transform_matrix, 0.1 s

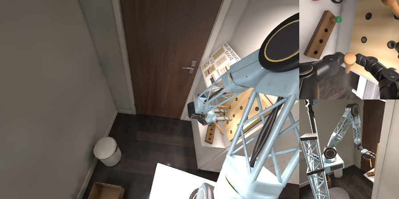R 580 -90 234, 36 -66 -66, 21 -63 74, 16, tips 0 -20 175, 30 95 176, 0 19 177, -30 94 177. Base. Camera 16 227 939, 66 20 -73, 29 -96 0
matrix: 0.909 0.214 0.358 0.580 0.409 -0.634 -0.657 -0.090 0.087 0.743 -0.664 0.234; gripper: 0.016; thumb: 0.000 -0.020 0.175; index: 0.030 0.095 0.176; middle: 0.000 0.019 0.177; ring: -0.030 0.094 0.177
base: 0.000 0.000 0.000

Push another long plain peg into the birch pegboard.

matrix: 0.817 0.454 0.355 0.569 0.567 -0.525 -0.635 -0.087 -0.102 0.720 -0.686 0.244; gripper: 0.001; thumb: 0.000 0.005 0.163; index: 0.030 0.094 0.176; middle: 0.000 -0.018 0.157
